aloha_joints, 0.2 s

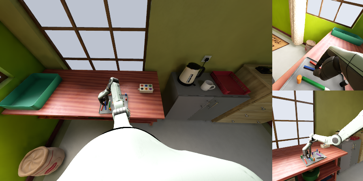R joints 0 37 55 40 -100 -69, 627 133 850, -32 6 -95, 19 98 0, 0, tips 19 47 149, 22 68 150, 8 52 82, -13 49 73. Torso joints 676. Camera 103 -23 1649, 59 -19 -79, -30 -95 0
[0.008, 0.640, 0.964, 0.706, -1.745, -1.202, 0.00, 0.019, 0.047, 0.149, 0.022, 0.068, 0.150, 0.008, 0.052, 0.082, -0.013, 0.049, 0.073, 0.676]

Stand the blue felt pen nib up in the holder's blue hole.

[0.020, 0.586, 1.164, 0.685, -1.795, -1.145, 0.00, 0.021, 0.053, 0.147, 0.022, 0.063, 0.148, 0.008, 0.052, 0.082, -0.013, 0.049, 0.073, 0.676]
